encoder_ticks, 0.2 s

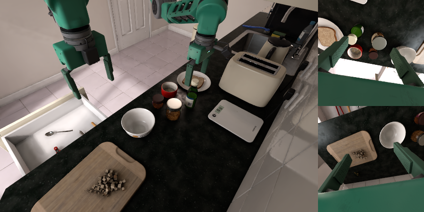R joints 20 -58 95 81 106 164 86, 319 -355 460, 0 0 -100, 0 100 0, 104. L joints -28 6 52 53 123 144 151, 476 -19 390, 0 0 -100, 0 -100 0, 104. Torso joints 606. Base. Camera 712 -517 784, -44 52 -73, 75 67 2
2279,1386,3130,2974,3252,3912,3021,104,1729,2117,2637,2651,3449,3685,3768,104,606,0,0,2048

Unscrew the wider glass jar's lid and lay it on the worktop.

2277,1384,3127,2978,3252,3913,3023,104,1730,2113,2641,2652,3446,3687,3764,104,606,6,-21,2048
